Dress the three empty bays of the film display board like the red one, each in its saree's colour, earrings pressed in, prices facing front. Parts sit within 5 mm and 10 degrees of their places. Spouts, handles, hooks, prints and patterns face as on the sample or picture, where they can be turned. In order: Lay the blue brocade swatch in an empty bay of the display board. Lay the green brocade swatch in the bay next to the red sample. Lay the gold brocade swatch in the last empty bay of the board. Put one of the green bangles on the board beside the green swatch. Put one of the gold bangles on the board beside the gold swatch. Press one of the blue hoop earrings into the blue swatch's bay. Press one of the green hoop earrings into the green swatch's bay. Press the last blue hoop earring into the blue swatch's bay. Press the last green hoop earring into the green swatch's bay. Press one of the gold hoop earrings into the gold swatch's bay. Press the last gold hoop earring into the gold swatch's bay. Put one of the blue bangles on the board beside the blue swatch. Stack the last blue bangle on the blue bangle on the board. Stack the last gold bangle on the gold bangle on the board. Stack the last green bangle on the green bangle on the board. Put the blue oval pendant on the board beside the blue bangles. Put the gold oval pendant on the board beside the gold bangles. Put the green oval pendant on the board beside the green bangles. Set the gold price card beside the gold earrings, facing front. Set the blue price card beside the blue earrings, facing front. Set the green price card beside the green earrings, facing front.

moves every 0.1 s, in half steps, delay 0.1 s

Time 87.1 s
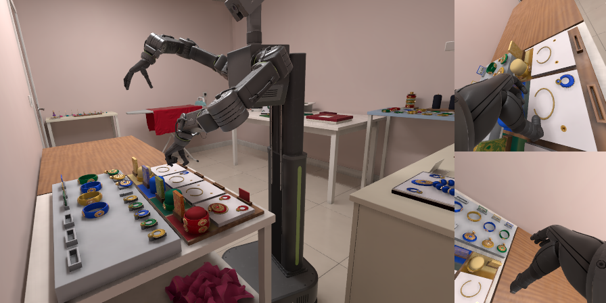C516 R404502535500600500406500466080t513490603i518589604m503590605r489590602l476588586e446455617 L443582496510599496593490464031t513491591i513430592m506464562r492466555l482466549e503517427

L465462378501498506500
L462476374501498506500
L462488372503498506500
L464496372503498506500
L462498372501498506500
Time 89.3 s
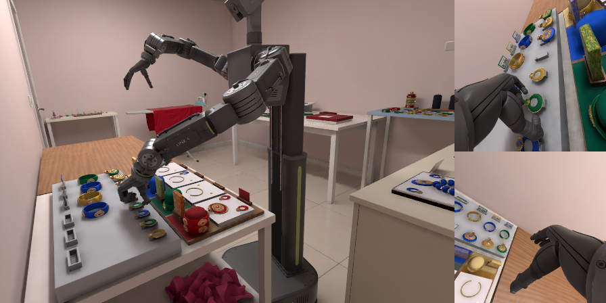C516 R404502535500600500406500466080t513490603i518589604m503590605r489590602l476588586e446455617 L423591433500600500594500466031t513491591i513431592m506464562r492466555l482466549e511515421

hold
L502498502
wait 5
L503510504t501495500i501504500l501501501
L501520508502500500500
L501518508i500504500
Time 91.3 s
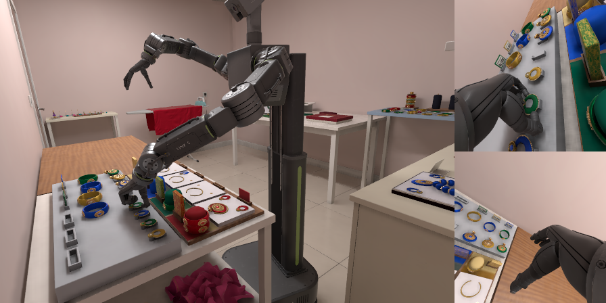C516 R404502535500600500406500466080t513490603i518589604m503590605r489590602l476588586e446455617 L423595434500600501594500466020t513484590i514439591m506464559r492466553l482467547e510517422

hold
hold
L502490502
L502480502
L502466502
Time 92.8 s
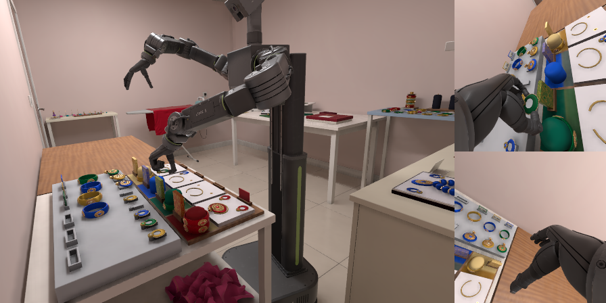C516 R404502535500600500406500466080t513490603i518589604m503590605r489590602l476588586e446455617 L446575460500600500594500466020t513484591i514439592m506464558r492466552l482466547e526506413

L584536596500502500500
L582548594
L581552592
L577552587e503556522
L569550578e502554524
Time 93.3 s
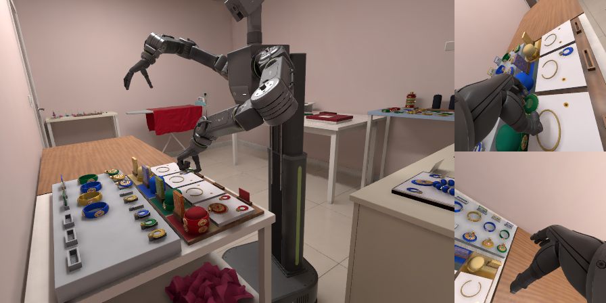C516 R404502535500600500406500466080t513490603i518589604m503590605r489590602l476588586e446455617 L463585480500600500594500465020t513484591i514439592m506464558r492466552l482466547e530517416

L552554559e500548524
L534556535
L517548518
L507534507
L502518502
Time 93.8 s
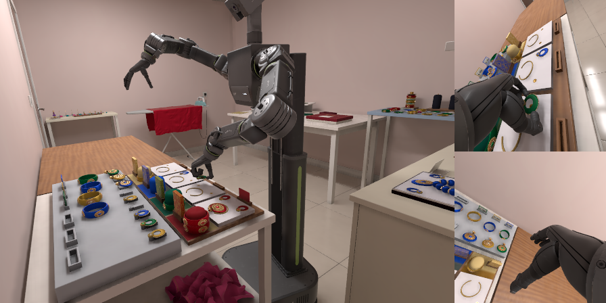C516 R404502535500600500406500466080t513490603i518589604m503590605r489590602l476588586e446455617 L470596489500600500594500465020t513484591i514439592m506464558r492466552l482466547e530526420

L502508500
hold
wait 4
L502500498
hold
hold
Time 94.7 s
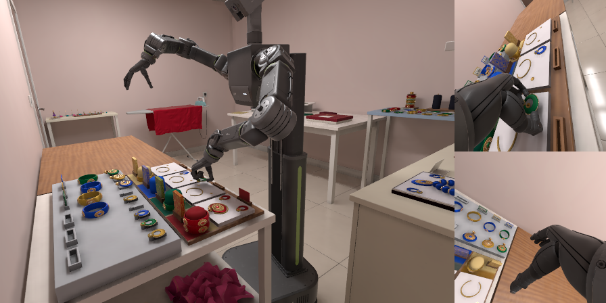C516 R404502535500600500406500466080t513490603i518589604m503590605r489590602l476588586e446455617 L470597488500600500594500465020t513484591i514439592m506464558r492466552l482466547e530526420

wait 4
L500502502
L499504504502502498500
L499510504
L500512502
L502510502
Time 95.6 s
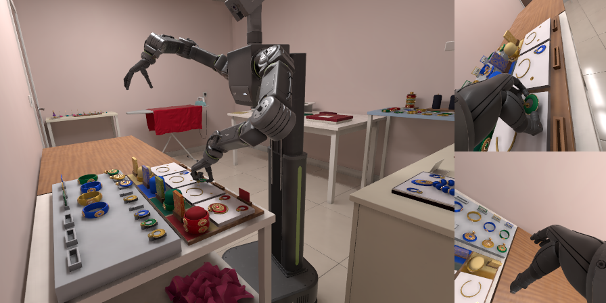C516 R404502535500600500406500466080t513490603i518589604m503590605r489590602l476588586e446455617 L470598489501600501593499464020t513484591i514439592m506464558r492466552l482466547e529527421

hold
hold
hold
Li500501500
Lt501500500i500501500
Lt500501500i500499500
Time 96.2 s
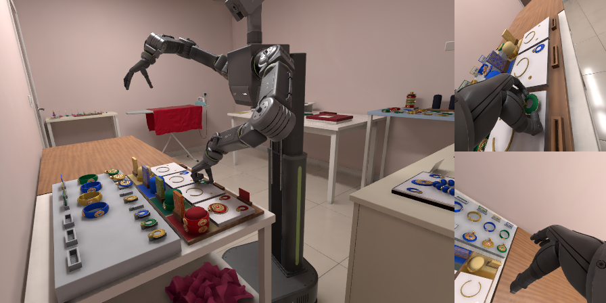C516 R404502535500600500406500466080t513490603i518589604m503590605r489590602l476588586e446455617 L470599489501600501593499464020t513484591i514439592m506464558r492466552l482466547e530527421

Lt500502500i500498500
Lt499502500
hold
Li500499500m500500501r500500501l500500501
Lt500499500m500500503r500500502
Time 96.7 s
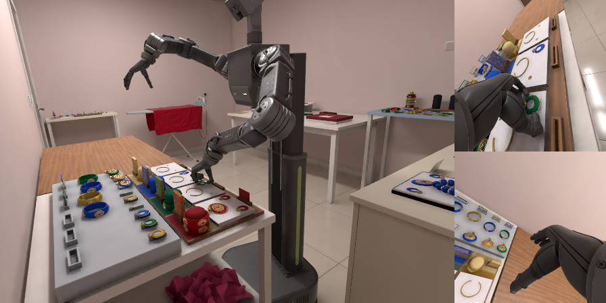C516 R404502535500600500406500466080t513490603i518589604m503590605r489590602l476588586e446455617 L470599489501600501593499464023t513486591i514437592m506464558r492466552l482466547e530527421

hold
Lr500500502l500500501
Lm500499501l500500501
hold
Lr500500501l500500501
hold
L502494500t499503500i499496500m499500501l501501501
L504484497498500498500
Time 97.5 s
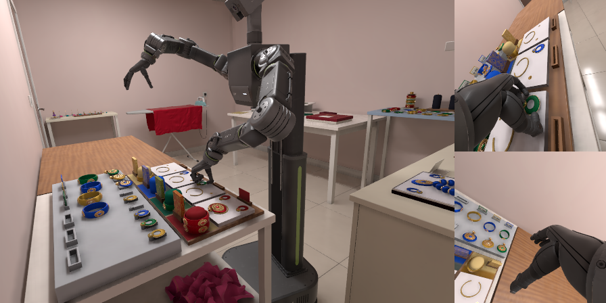C516 R404502535500600500406500466080t513490603i518589604m503590605r489590602l476588586e446455617 L470599489501600501593499464023t513485591i514436592m506463562r492466555l482466549e530527421

L508480487495500493500
L514484472489500481500
L517492469490500477500
L511500480
L507506491497500492500t501501500
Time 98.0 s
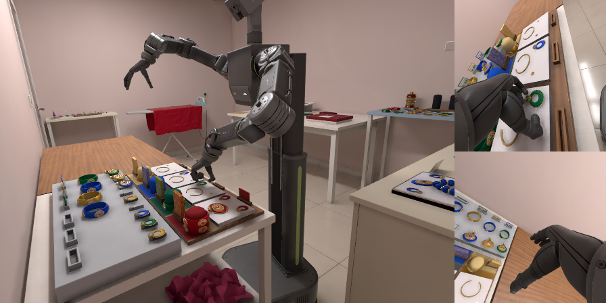C516 R404502535500600500406500466080t513490603i518589604m503590605r489590602l476588586e446455617 L472597484511599496593488465028t512488591i513432592m505463563r492466556l482467550e528523419

L504510499
L502508502
hold
hold
hold
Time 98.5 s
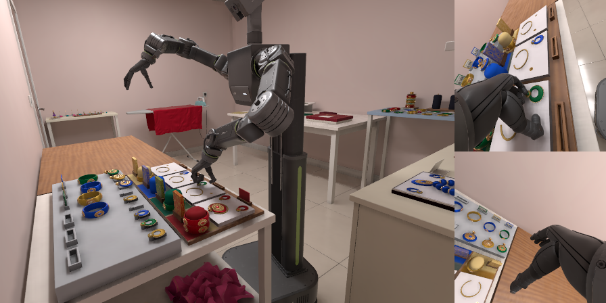C516 R404502535500600500406500466080t513490603i518589604m503590605r489590602l476588586e446455617 L473598484513599495593486465028t513489591i513433591m505463563r492466556l482467550e528523419

L502486502t500502500i500497500
L501466496
L486446476500500502500
L470436450
L454436424501500504500e511434470
L443438408503500506500e514430472
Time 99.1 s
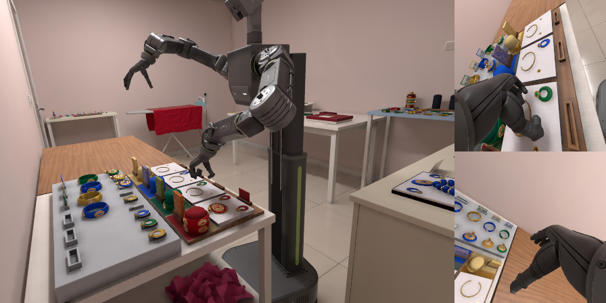C516 R404502535500600500406500466080t513490603i518589604m503590605r489590602l476588586e446455617 L469589478512599495593487465031t513491591i513430591m505463563r492466556l482467550e530515415

L438440401503500506500
L437442399503500508500i500501500
L437456395
L434472393501500508500
L432486389501498508500
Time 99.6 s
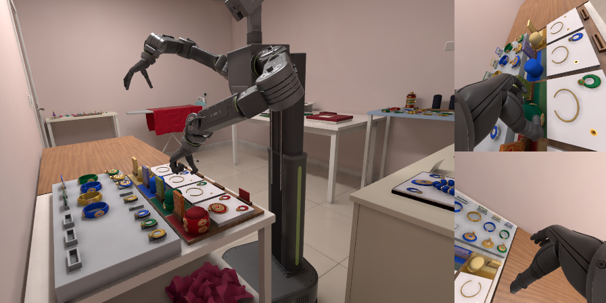C516 R404502535500600500406500466080t513490603i518589604m503590605r489590602l476588586e446455617 L455577456508600497593492464031t513491591i513431591m505463563r492466556l482467550e532503411

L430494388501498508500
L430502388503500508500
L432510391501500508500
L440528400501500508500
L448546413
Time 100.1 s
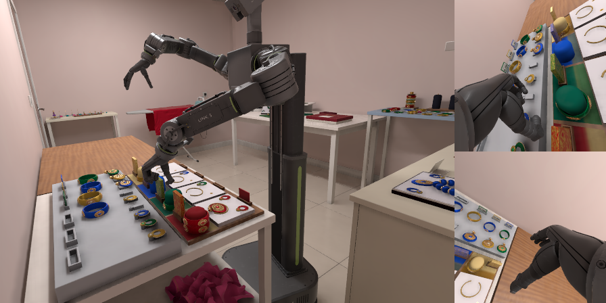C516 R404502535500600500406500466080t513490603i518589604m503590605r489590602l476588586e446455617 L440578431502600499593498464031t513491591i513431591m505463563r492466556l482467550e526504412

L462560437501500504500
L475562459
L489552481
L499538494
L502520502
